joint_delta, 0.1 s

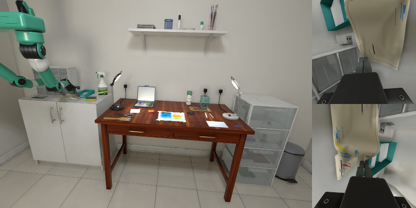R joints -17 29 65 -16 -50 -68, 572 -81 83, 72 0 -69, 69 0 72, 2. L joints -15 34 58 -13 -49 -71, 589 91 82, 70 0 -71, -71 1 -70, 2. Torso joints 271. Base. Camera -878 -999 517, 95 7 -31, 8 -100 4

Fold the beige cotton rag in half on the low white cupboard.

R506539438519491490498 L506556403514504493498 B500500500
